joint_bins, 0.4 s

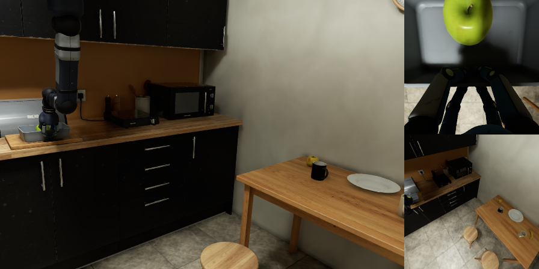R joints 6 7 93 -1 -79 136, 428 -46 964, 35 -4 -94, -73 -64 -25, 8, tips 0 -12 147, 12 0 147, -1 13 146, -12 2 146. Torso joints 593. Base. Camera -1311 548 1431, 67 -70 -25, -71 -70 5

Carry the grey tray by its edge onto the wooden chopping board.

128 128 128 128 128 128 58 128 119 128 138 128 127 129 137 129 119 126 128 128 128 128 128
